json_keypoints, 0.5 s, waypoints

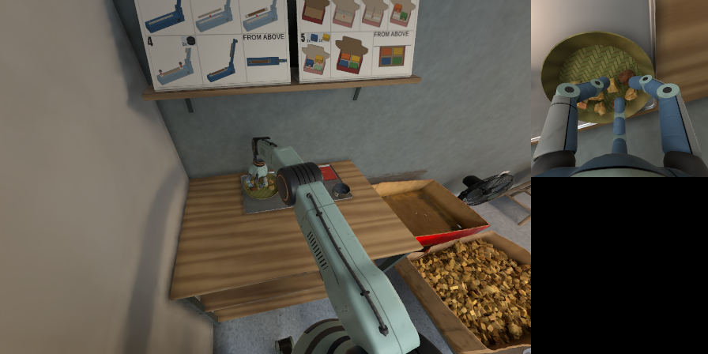R 702 135 65, 7 11 -99, 70 70 13, 32, tips 0 -24 147, 21 12 147, -21 12 147. Base. Camera 50 197 747, 71 -12 -70, -17 -99 0
{"arm": {"points": [693.7, 121.8, 183.9, 683.9, 117.2, 61.5, 720.5, 153.8, 68.4], "thumb": [0.0, -24.2, 146.7], "index": [21.2, 12.0, 146.9], "middle": [-20.7, 11.9, 146.8]}, "base": [0.0, 0.0, 0.000]}

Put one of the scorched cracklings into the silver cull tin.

{"arm": {"points": [696.3, 139.9, 170.5, 689.5, 132.2, 48.1, 723.3, 170.9, 54.8], "thumb": [0.0, -24.3, 146.7], "index": [21.2, 11.9, 147.0], "middle": [-20.4, 11.9, 146.3]}, "base": [0.0, -0.2, 0.000]}
